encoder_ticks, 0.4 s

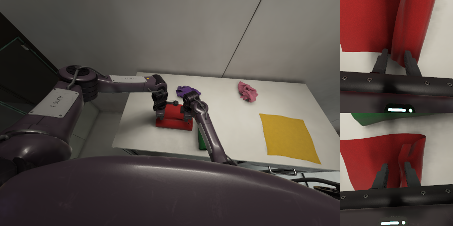R joints 12 -4 -17 82 -15 -94 -57, 489 -69 953, 0 0 -100, -100 1 0, 32. L joints 77 19 -111 75 -63 -6 57, 490 91 954, 0 0 -100, -100 0 0, 32. Torso joints 945. Base. Head 5 60. Camera 123 7 1639, 50 4 -87, 9 -100 0
2179,1997,1853,2981,1881,977,1397,32,2919,2265,790,2906,1335,1977,2695,32,945,0,0,2048,2105,2730

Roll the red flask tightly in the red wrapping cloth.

2227,1989,1865,2920,1881,990,1389,32,2920,2235,791,2833,1333,2006,2660,32,945,0,0,2048,2107,2729
